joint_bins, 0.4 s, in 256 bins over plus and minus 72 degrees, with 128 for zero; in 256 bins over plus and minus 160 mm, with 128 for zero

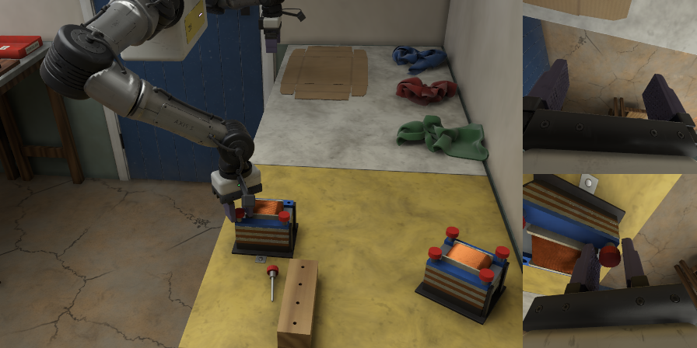R joints 37 97 -75 116 77 -54 -100, 286 -529 108, 0 0 -100, -82 -57 0, 30. L joints -19 62 8 144 64 -104 44, 262 364 179, 0 0 -100, 0 -100 0, 94. Torso joints 403. Base. Camera 488 -1437 793, -13 83 -54, 99 13 -4

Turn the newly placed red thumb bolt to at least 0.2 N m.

123 128 132 128 127 129 45 82 128 128 128 128 128 128 128 255 128 128 128 128
